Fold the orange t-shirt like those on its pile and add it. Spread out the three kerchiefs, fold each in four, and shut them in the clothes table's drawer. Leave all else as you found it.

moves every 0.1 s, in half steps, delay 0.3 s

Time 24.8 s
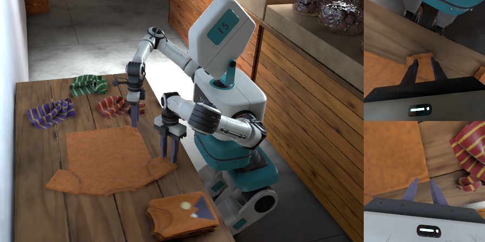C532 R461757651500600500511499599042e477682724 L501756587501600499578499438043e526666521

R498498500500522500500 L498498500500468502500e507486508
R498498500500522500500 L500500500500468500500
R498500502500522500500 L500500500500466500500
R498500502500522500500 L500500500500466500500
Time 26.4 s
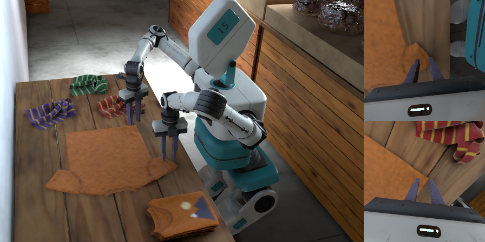C532 R460757652501600501576499565033e479680724 L501757587501600500593499536033e530656527

R498506500500526500500 L502506500500468502497
R500506500500524500500 L502506500500468500500
R500508502500524500500 L500506500500468500500
R498508502500524500500e502494500 L500506500500466500500
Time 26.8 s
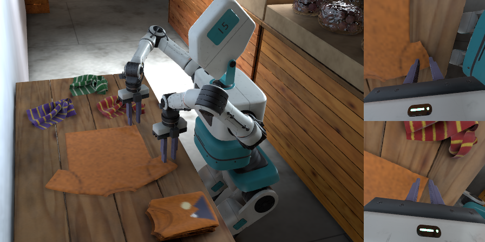C532 R460758652501600501587499550030e479680724 L501758587500600500582500558030e531654529

R498506502500522500497 L502506500500468500500
R500504500500514502500 L502504500500482500500
R500502500500506500497
hold
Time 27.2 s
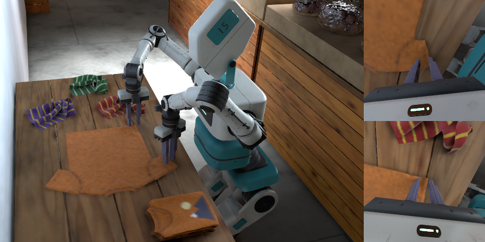C532 R460760653501600501594499533030e479679724 L501759587501600500564500576030e532652532

hold
hold
hold
R498506498500498502500 L500508500
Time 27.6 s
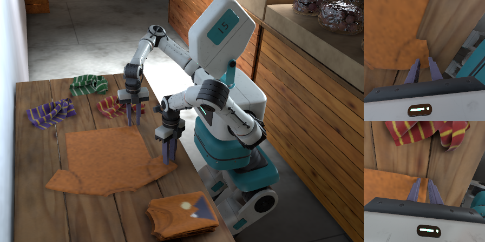C532 R460760653501600501595499531027e479679724 L501759587501600500563500578030e532651532

R498512496 L500516500
R498516496498500502500 L502518498500498500500
R498514498 L502516498
R498508498 L502510498
L500504500500500502497
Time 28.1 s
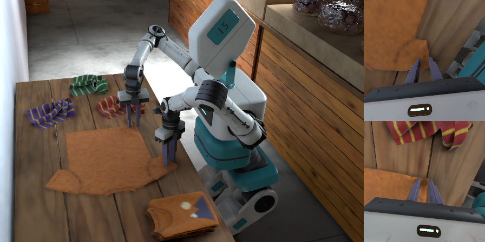C532 R459762652500600500595500531027e478680723 L501762587500600500563500578030e530652533

L500500500500500502508
hold
hold
hold
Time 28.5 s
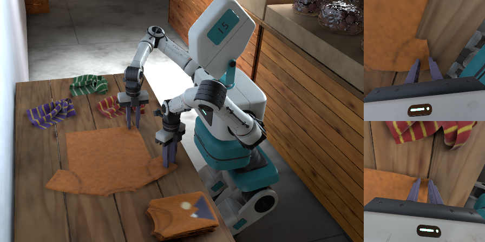C532 R459763652500600500595500531027e478681723 L502763587500600500562500578026e530652533

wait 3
R500502500
R500504500 L500502500
R500506502 L500504500
R500508500 L500504500
R500508500 L500504500
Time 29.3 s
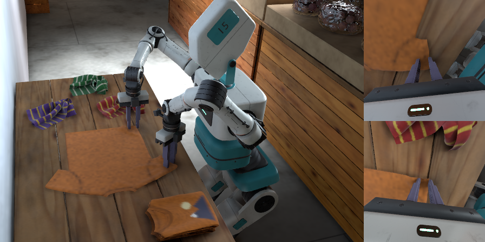C532 R459763652500600500595501531027e478681723 L502763587500600500562500578028e530652533

R500510500
R500508502500498500496 L500504500500500498495
L500506500
hold
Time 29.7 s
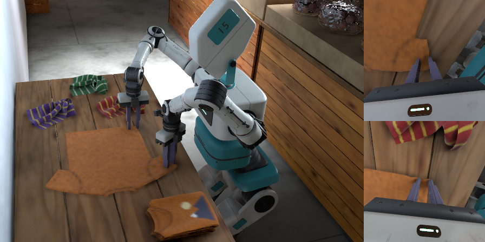C532 R459764652499600500595501531026e478681723 L502763587499600500562501578027e530652533

L500504500
hold
hold
R500508500502500498495 L500506498500500500495
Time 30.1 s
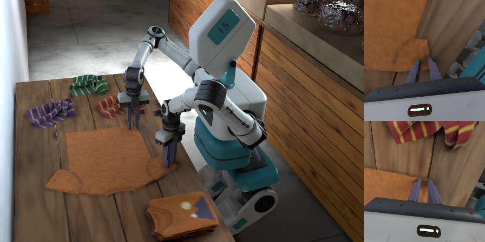C532 R459764652498600499595502532023e478681724 L502763587500600500562500578023e530652533

L498506498
R498508500500500498495 L498504496500500500495
R496508500 L496504494
R496508500500500498495 L498506494500500500496
